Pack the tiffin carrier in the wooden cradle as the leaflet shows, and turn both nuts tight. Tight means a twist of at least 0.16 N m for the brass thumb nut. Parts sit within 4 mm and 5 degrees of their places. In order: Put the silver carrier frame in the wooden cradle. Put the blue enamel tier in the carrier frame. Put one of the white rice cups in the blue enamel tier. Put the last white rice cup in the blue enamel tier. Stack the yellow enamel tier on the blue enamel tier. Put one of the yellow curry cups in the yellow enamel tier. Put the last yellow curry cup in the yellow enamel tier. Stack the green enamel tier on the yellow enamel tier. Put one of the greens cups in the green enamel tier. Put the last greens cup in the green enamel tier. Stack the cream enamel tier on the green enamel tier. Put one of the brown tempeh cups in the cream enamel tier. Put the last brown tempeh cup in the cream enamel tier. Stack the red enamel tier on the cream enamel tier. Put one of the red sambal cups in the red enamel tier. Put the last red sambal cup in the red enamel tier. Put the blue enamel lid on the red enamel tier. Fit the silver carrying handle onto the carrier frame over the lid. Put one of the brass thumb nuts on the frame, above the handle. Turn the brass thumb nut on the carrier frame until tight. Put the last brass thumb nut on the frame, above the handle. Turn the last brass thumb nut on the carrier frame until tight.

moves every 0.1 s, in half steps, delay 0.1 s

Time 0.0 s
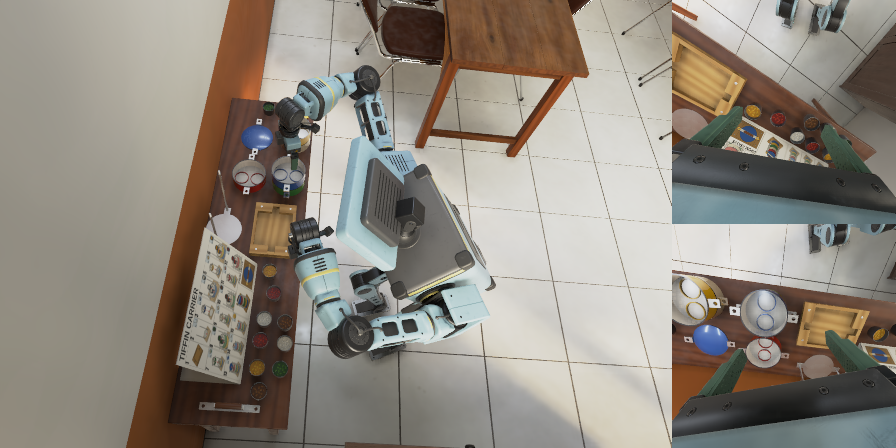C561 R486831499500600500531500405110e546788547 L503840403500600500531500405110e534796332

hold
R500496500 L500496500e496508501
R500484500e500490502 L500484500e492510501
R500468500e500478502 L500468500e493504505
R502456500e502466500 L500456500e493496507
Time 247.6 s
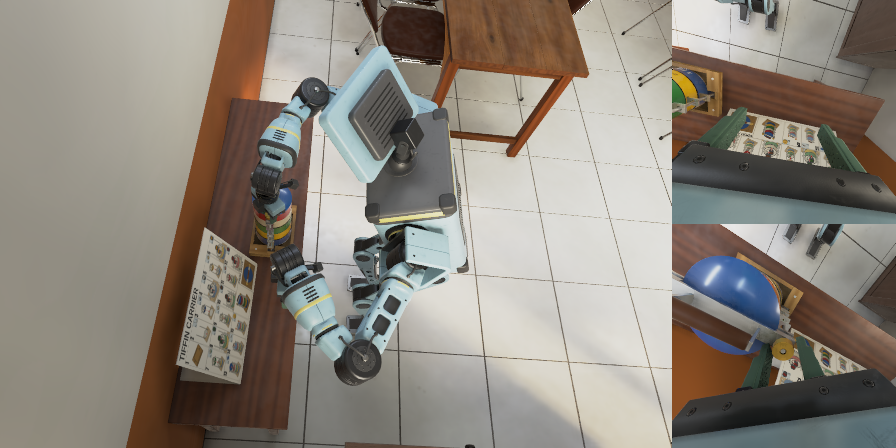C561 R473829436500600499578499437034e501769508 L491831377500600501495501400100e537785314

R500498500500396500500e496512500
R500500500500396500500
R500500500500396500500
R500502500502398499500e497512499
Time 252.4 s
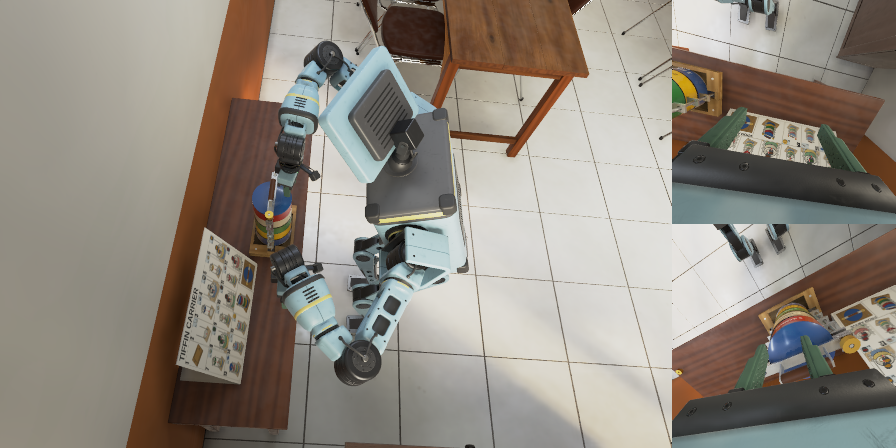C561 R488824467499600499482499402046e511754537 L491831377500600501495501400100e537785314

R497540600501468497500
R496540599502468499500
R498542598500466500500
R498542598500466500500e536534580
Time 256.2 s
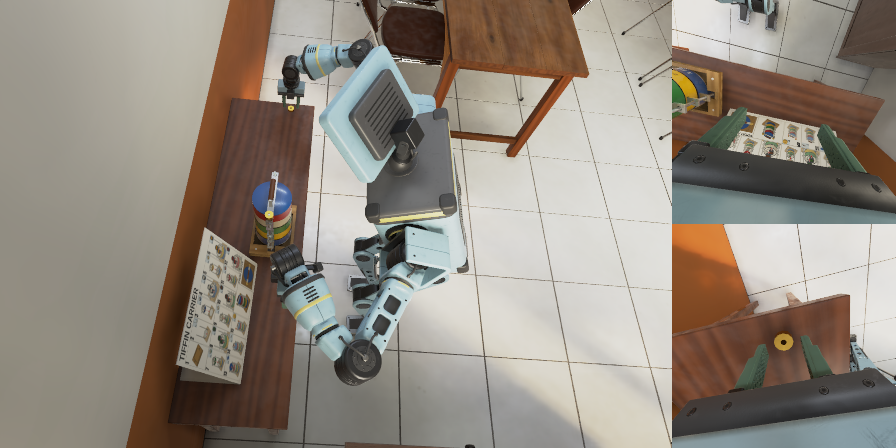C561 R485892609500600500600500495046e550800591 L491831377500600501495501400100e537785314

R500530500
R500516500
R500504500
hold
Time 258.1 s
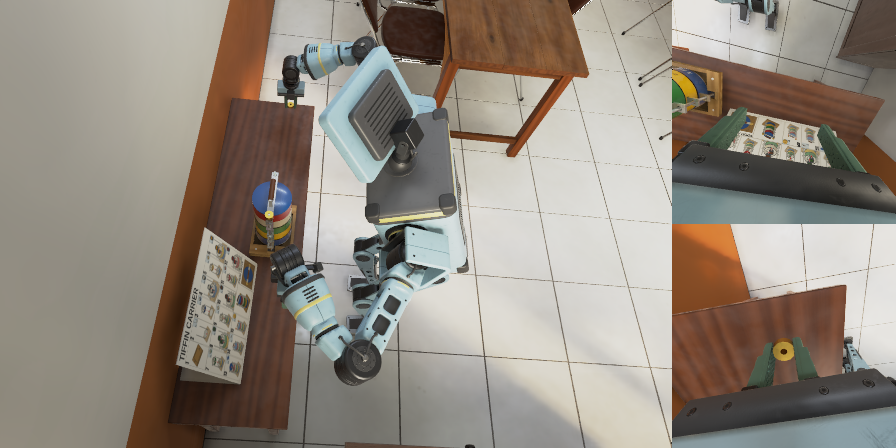C561 R484882600500600500600500510025e554796593 L491831377500600501495501400100e537785314

R495460430500464500500
R496456420500464500500 L500500500
R498454419500464500500e500482500
R495454418499464498500e494480497
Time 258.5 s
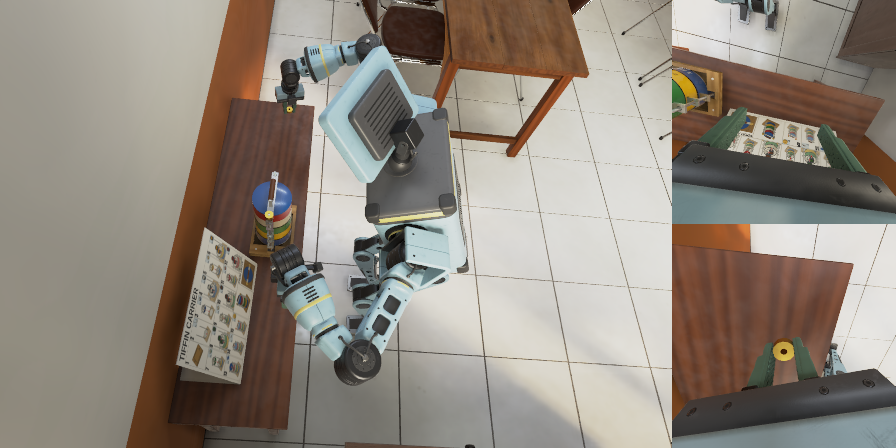C561 R483873583499600500593500537025e555793593 L491831377500600501495501400100e537785314

R494454416499464498500e485482494
R497456417499462498500
R495454418500462500500
R495454418500464500500
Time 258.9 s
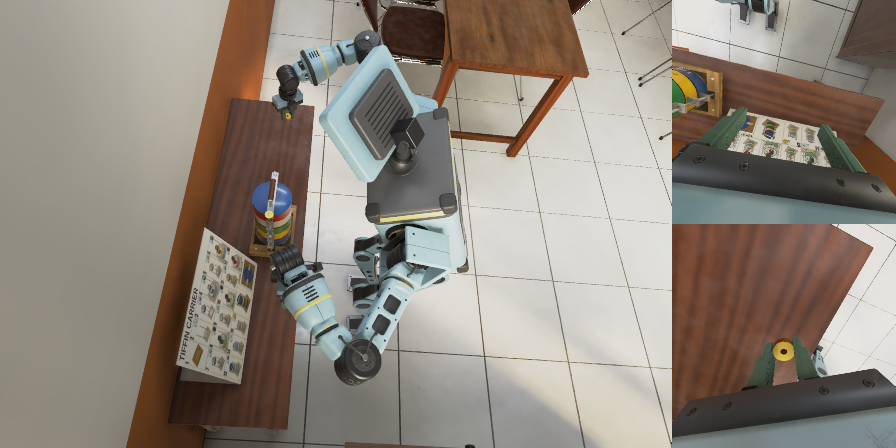C561 R482863565500600500579500561025e552789592 L491831377500600501495501400100e537785314

R495454418500464500500
R495456418500464500500e462474482
R494456416500464500500
R495454418500462500500
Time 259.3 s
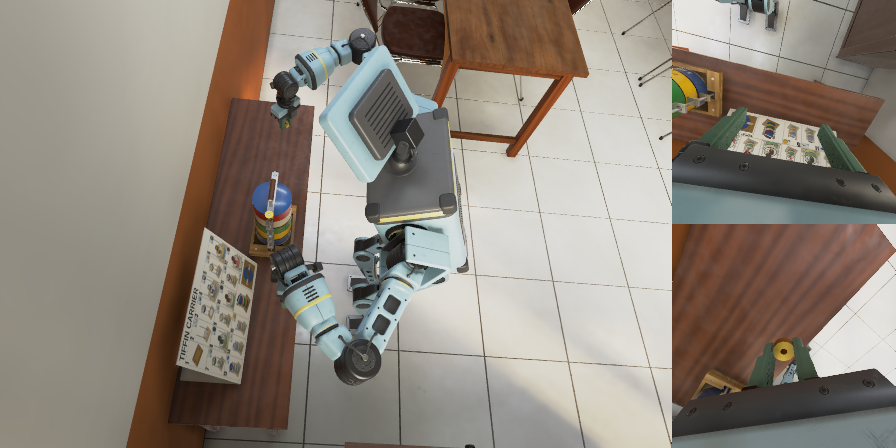C561 R480854549500600501562500578025e545785588 L491831377501600501495501400100e537785314

R495452418499462498500
R495454418499464498500
R494456416500464500500e455472466
R495456418500464500500e456468463
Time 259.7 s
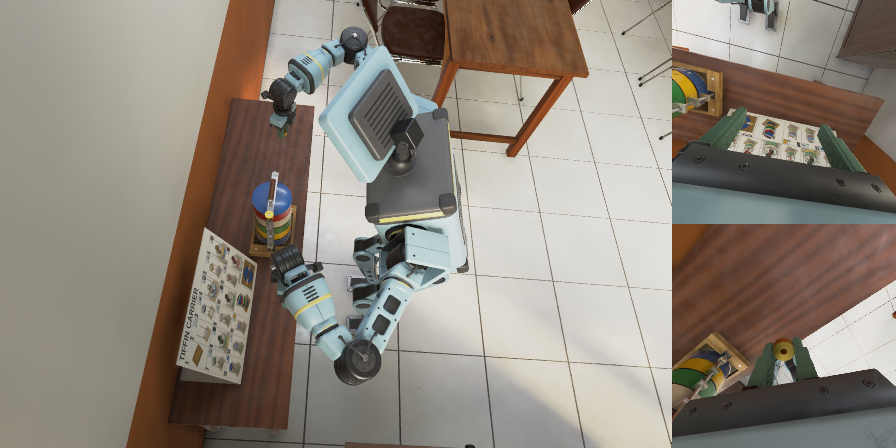C561 R479844530500600500538500593025e535779582 L491831377500600501495501400100e537785314

R495454418500464500500e456466458
R495454418500464500500e456468456
R494454416500464500500e457470453
R495456418499464498500e456472447
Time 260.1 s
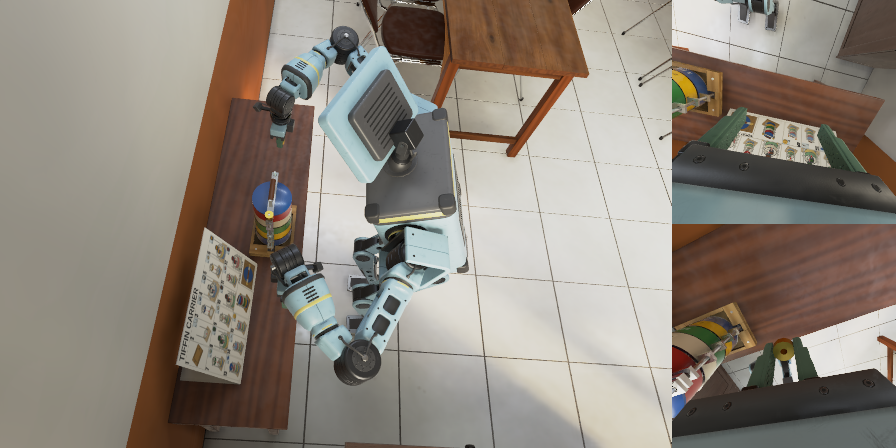C561 R478834512500600501511500599025e525772572 L491831377500600501495501400100e537785314

R495456418499464498500
R494454416498462501500
R495456418500462500500
R493458423500464500500e468474440
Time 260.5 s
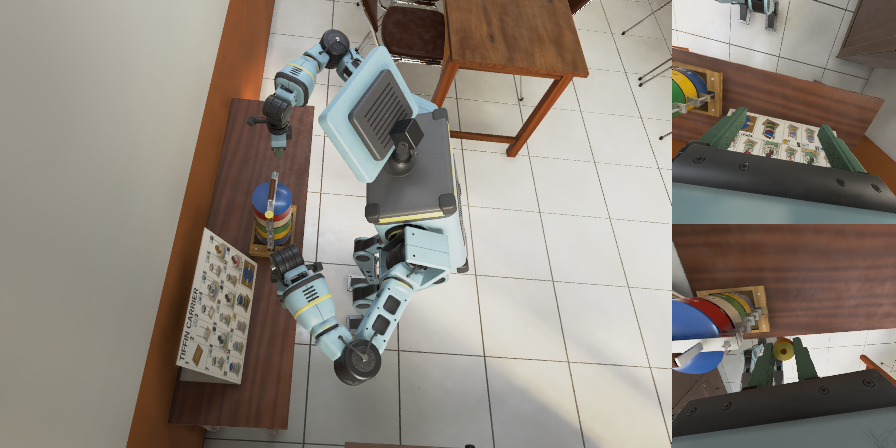C561 R476823492500600500479500598025e516767559 L491831377500600501495501400100e537785314

R495464431500466500500e475474443
R497474442500468500500
R497486454500472500500
R496502468498480501500
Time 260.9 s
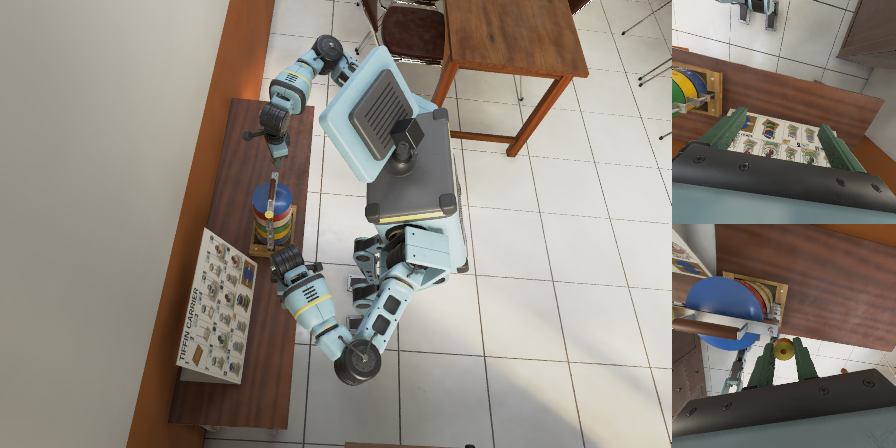C561 R475818480500600500458500591025e511764548 L491831377500600501495501400100e537785314

R497514479498486501500
R499512489
R501504497500498500500
hold
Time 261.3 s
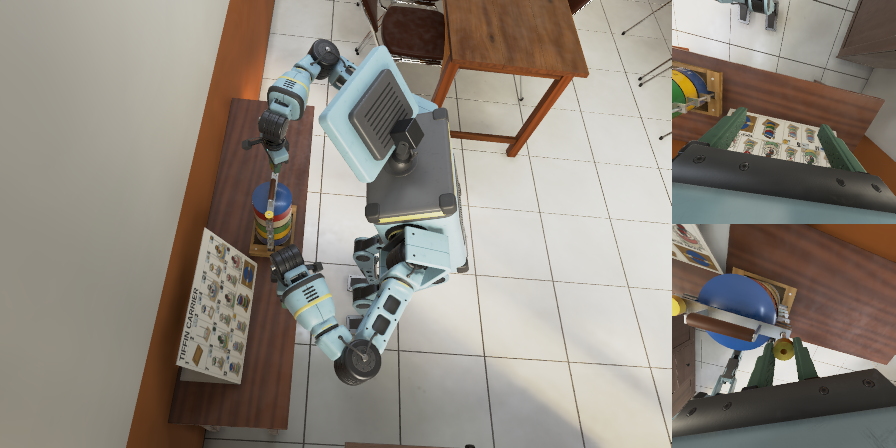C561 R475820478500600500454500589025e510765547 L491831377500600501495501400100e537785314

hold
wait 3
R500514500
R501526497
R501526497
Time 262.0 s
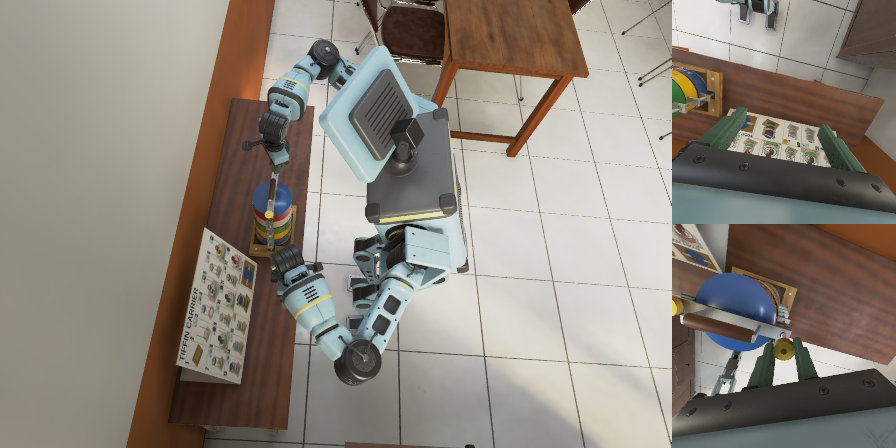C561 R475823477500600500454500589025e509766547 L491831377500600501495501400100e537785314

R500520500
R501518502
R500516500
hold
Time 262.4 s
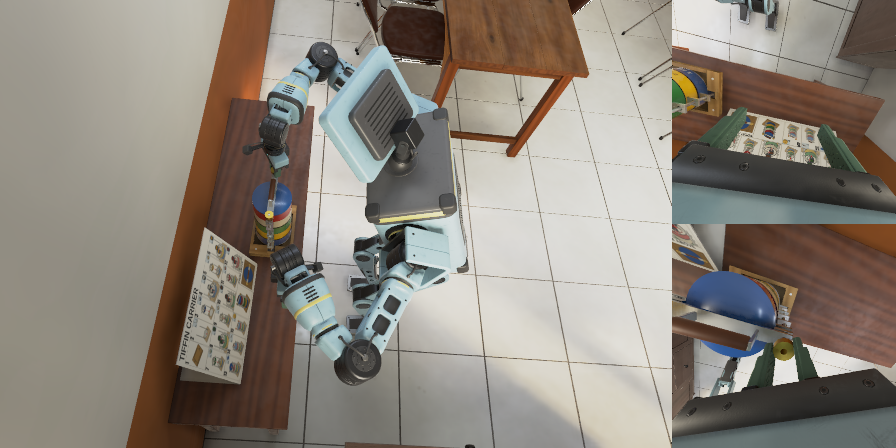C561 R475827478500600500454500589025e508769547 L491831377500600501495501400100e537785314

hold
R502500499
Re502494499
hold
hold
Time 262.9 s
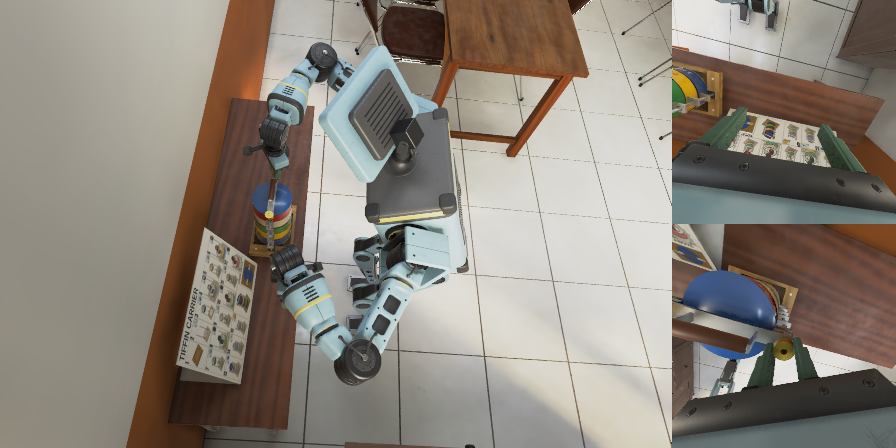C561 R475828478500600500454500589025e509768547 L491831377500600501495501400100e537785314

R500506500
R500512500
R500512500
R501506497
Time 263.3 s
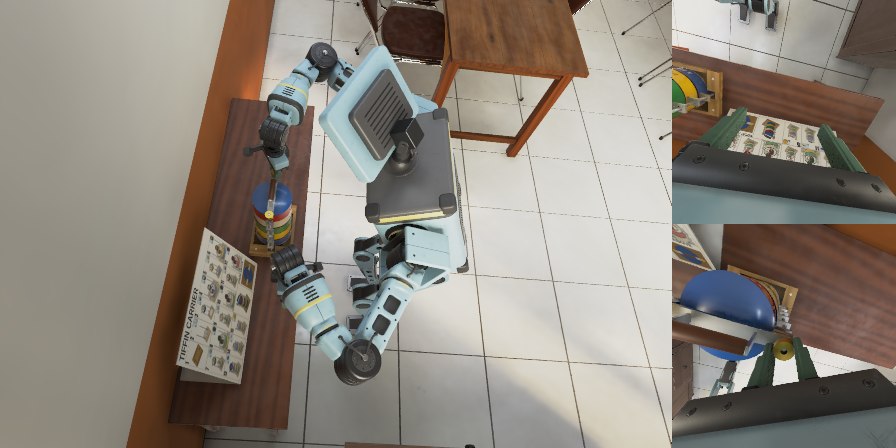C561 R475829478499600500454500589025e508769547 L491831377500600501495501400100e537785314

hold
hold
R502504499499516498500
R500502500499536498500
R500502500500566500500e503488498
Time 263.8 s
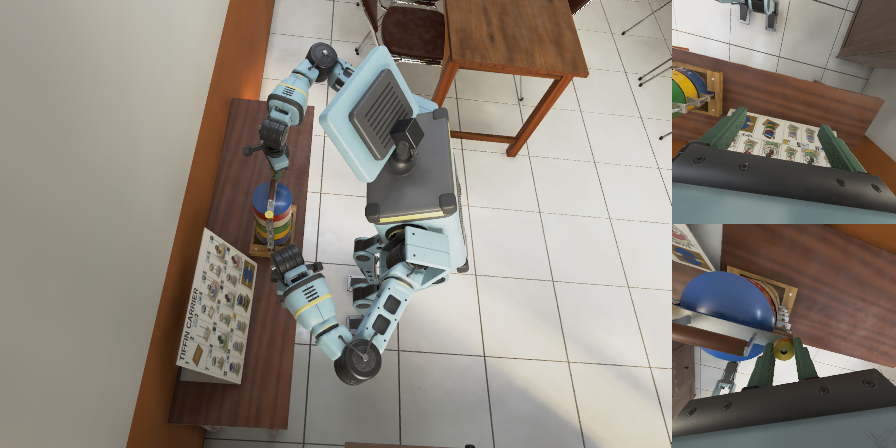C561 R475829478500600500461500592025e508769547 L491831377500600501495501400100e537785314

R500502500500592500500
R500502500500604500500e507478496
R500502500500606500500
R500502500501608502500e506480494
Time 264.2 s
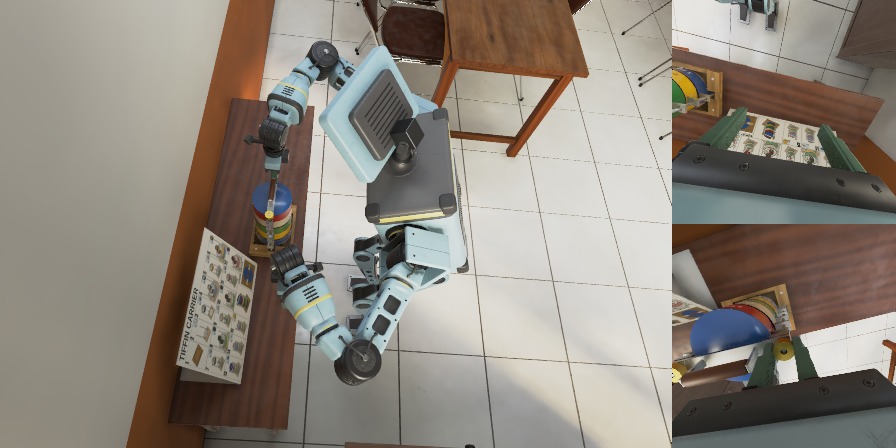C561 R475829477500600500537500593025e510764546 L491831377500600501495501400100e537785314

R500502500501608502500
R501502502500606500500e509476495
R501502502500606500500
R501502502501608502500
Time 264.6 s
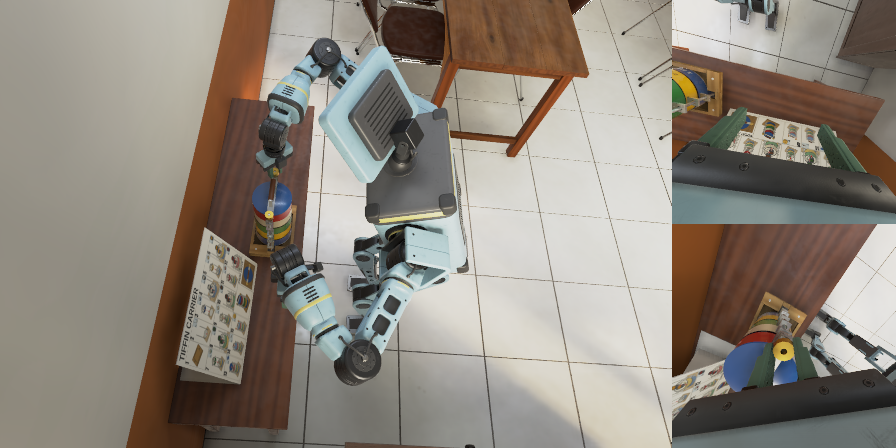C561 R475829477500600500593500538025e511760544 L491831377500600501495501400100e537785314

R501502502501608502500e508476491
R501502502500606500500
R501502502500606500500e511472487
R504502502501606502500
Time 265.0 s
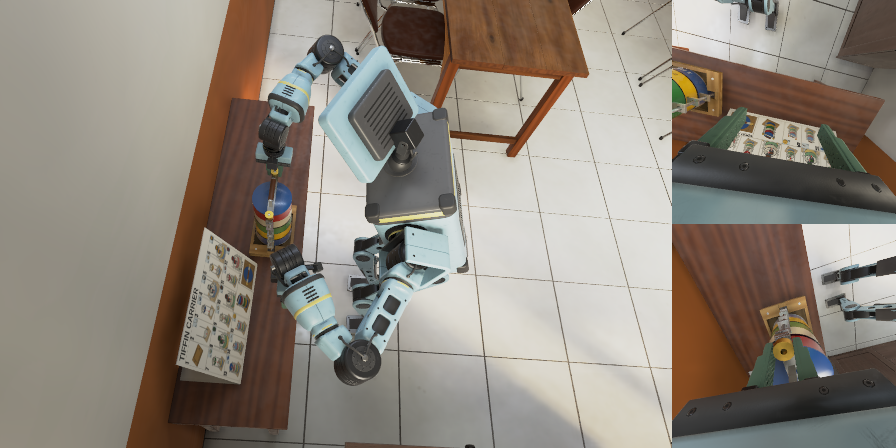C561 R475829477500600499595500469025e513755542 L491831377500600501495501400100e537785314

R504502502501608502500
R504502502500608500500e511472482
R503502501502606499500
R503502501503606501500e512470477
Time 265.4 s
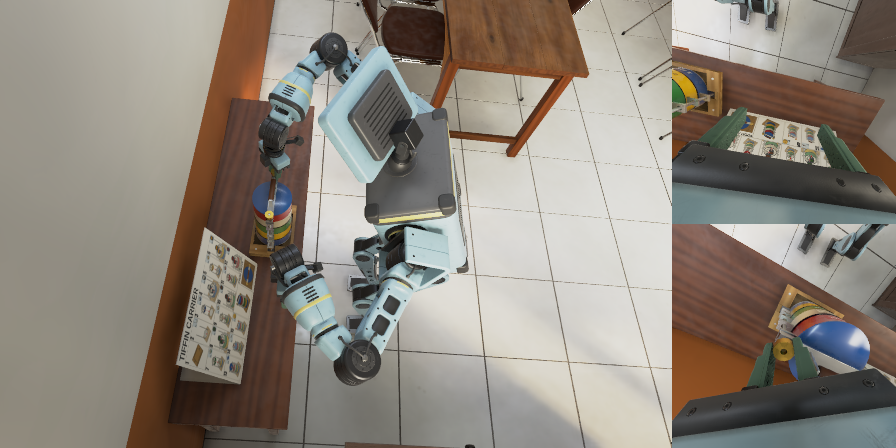C561 R475829477499600499543500410025e515749539 L491831377500600501495501400100e537785314

R504502502501606502500
R504502502501606502500e506486490
R503502501502604499500e500498496
R504502500502602499500e499500498
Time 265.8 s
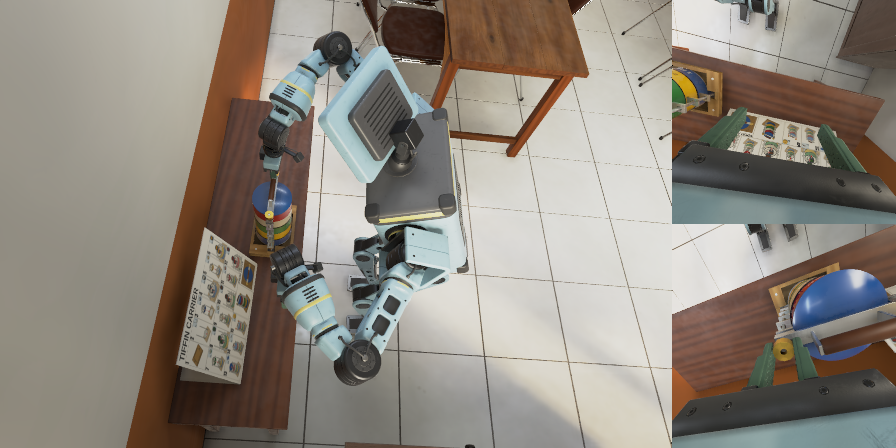C561 R475829478499600500466499406025e517746537 L491831377500600501495501400100e537785314

R504502500500602500500e497506502
R504502500500600500500e498502501
R503502501500600500500e499500498
R503502501500604500500
